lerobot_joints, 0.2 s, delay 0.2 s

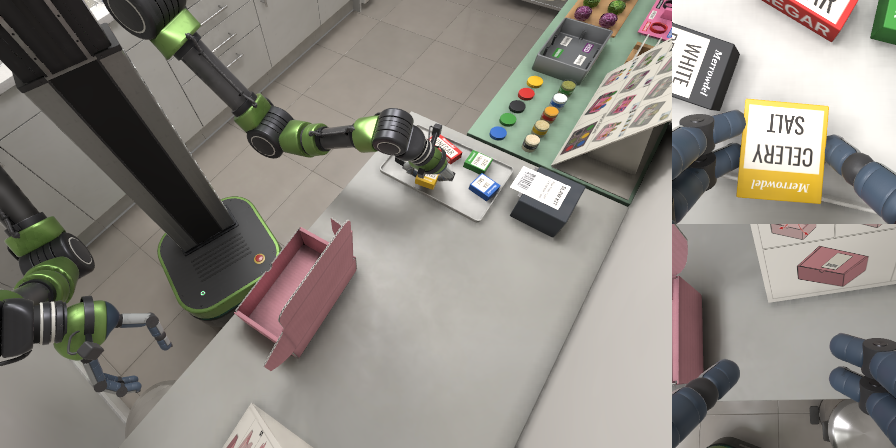R joints -1 36 105 56 -113 92, 664 -101 214, 49 22 -84, 38 -92 -2, 56, tips 0 -37 145, 12 36 146, -12 36 146. L joints 32 29 88 -16 -74 166, 558 616 49, -19 34 -92, 88 48 0, 45, tips 0 31 145, 12 -31 146, -12 -31 147. Torso joints 556. Base. Camera 961 151 844, -46 21 -87, 55 83 -9
{"right_j1.pos": -0.6, "right_j2.pos": 35.5, "right_j3.pos": 104.6, "right_j4.pos": 55.8, "right_j5.pos": -113.3, "right_j6.pos": 92.4, "right_grip.pos": 44, "right_thumb_x.pos": 0.0, "right_thumb_y.pos": -36.7, "right_thumb_z.pos": 145.1, "right_index_x.pos": 11.5, "right_index_y.pos": 36.4, "right_index_z.pos": 146.4, "right_middle_x.pos": -11.5, "right_middle_y.pos": 35.9, "right_middle_z.pos": 146.5, "left_j1.pos": 32.0, "left_j2.pos": 28.7, "left_j3.pos": 88.0, "left_j4.pos": -15.6, "left_j5.pos": -74.0, "left_j6.pos": 166.5, "left_grip.pos": 36, "left_thumb_x.pos": 0.0, "left_thumb_y.pos": 31.0, "left_thumb_z.pos": 144.9, "left_index_x.pos": 11.5, "left_index_y.pos": -31.1, "left_index_z.pos": 146.4, "left_middle_x.pos": -11.5, "left_middle_y.pos": -31.0, "left_middle_z.pos": 146.6, "t1.pos": 555.8, "forward.pos": 0.0, "left.pos": 0.0, "turn_left.pos": 0.0}

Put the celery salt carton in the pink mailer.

{"right_j1.pos": -0.6, "right_j2.pos": 35.5, "right_j3.pos": 104.6, "right_j4.pos": 55.8, "right_j5.pos": -113.3, "right_j6.pos": 92.4, "right_grip.pos": 44, "right_thumb_x.pos": 0.0, "right_thumb_y.pos": -36.9, "right_thumb_z.pos": 145.1, "right_index_x.pos": 11.5, "right_index_y.pos": 36.5, "right_index_z.pos": 146.4, "right_middle_x.pos": -11.5, "right_middle_y.pos": 36.2, "right_middle_z.pos": 146.7, "left_j1.pos": 32.1, "left_j2.pos": 30.6, "left_j3.pos": 90.4, "left_j4.pos": -15.3, "left_j5.pos": -78.2, "left_j6.pos": 165.2, "left_grip.pos": 24, "left_thumb_x.pos": 0.0, "left_thumb_y.pos": 17.8, "left_thumb_z.pos": 141.7, "left_index_x.pos": 11.5, "left_index_y.pos": -20.1, "left_index_z.pos": 144.4, "left_middle_x.pos": -11.5, "left_middle_y.pos": -20.4, "left_middle_z.pos": 144.1, "t1.pos": 555.8, "forward.pos": 0.0, "left.pos": 0.0, "turn_left.pos": 0.0}
